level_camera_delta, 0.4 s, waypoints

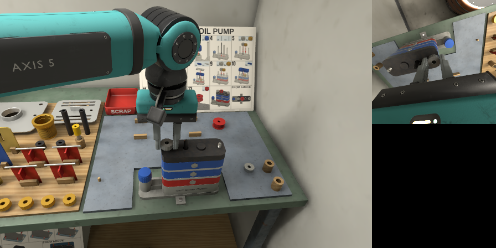R -23 358 379, 0 100 0, -100 0 -9, 26. Camera 512, 3 63 78, 100 -5 0

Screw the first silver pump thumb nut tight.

R500499500501611499491
